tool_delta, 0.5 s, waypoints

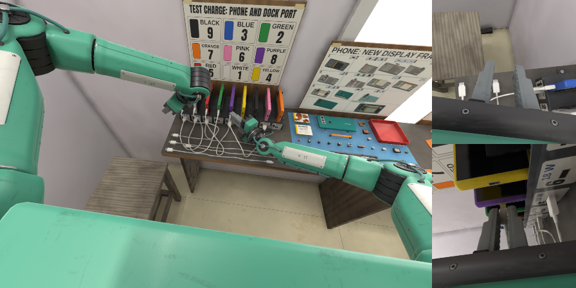R 75 549 554, -60 0 80, 0 100 0, 11. L -184 453 502, -64 71 29, 40 -1 92, 25. Base. Camera 631, 0 81 59, 100 0 0

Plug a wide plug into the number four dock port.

R508499507500500500489 L500500500 B500500500
